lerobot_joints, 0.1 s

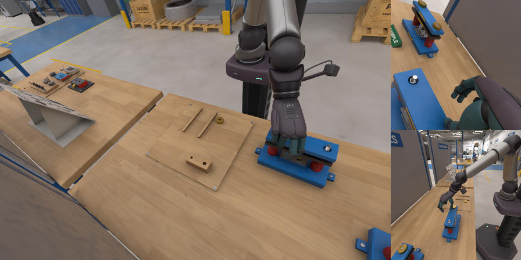R joints -38 27 -8 91 8 25 -6, 547 319 134, -1 0 -100, 85 52 -1, 39, tips 17 23 124, 24 77 125, 6 77 125, -10 40 66, -21 39 60. Torso joints 651. Base. Camera 905 339 575, -48 -48 -73, -56 81 -17
{"j1.pos": -37.7, "j2.pos": 27.3, "j3.pos": -8.0, "j4.pos": 91.4, "j5.pos": 8.3, "j6.pos": 25.0, "j7.pos": -6.0, "grip.pos": 41, "thumb_x.pos": 17.3, "thumb_y.pos": 23.1, "thumb_z.pos": 123.8, "index_x.pos": 24.0, "index_y.pos": 77.3, "index_z.pos": 125.4, "middle_x.pos": 6.5, "middle_y.pos": 76.9, "middle_z.pos": 124.8, "ring_x.pos": -10.2, "ring_y.pos": 39.8, "ring_z.pos": 66.2, "little_x.pos": -21.2, "little_y.pos": 38.9, "little_z.pos": 59.8, "t1.pos": 650.5, "forward.pos": 0.0, "left.pos": 0.0, "turn_left.pos": 0.0}

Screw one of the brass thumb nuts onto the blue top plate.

{"j1.pos": -40.9, "j2.pos": 23.1, "j3.pos": -9.4, "j4.pos": 97.6, "j5.pos": 6.7, "j6.pos": 22.8, "j7.pos": -3.5, "grip.pos": 45, "thumb_x.pos": 14.3, "thumb_y.pos": 18.1, "thumb_z.pos": 123.8, "index_x.pos": 24.0, "index_y.pos": 77.8, "index_z.pos": 125.4, "middle_x.pos": 6.4, "middle_y.pos": 76.9, "middle_z.pos": 124.7, "ring_x.pos": -10.2, "ring_y.pos": 39.9, "ring_z.pos": 66.1, "little_x.pos": -20.9, "little_y.pos": 38.8, "little_z.pos": 59.9, "t1.pos": 650.6, "forward.pos": 0.1, "left.pos": -0.1, "turn_left.pos": 0.0}
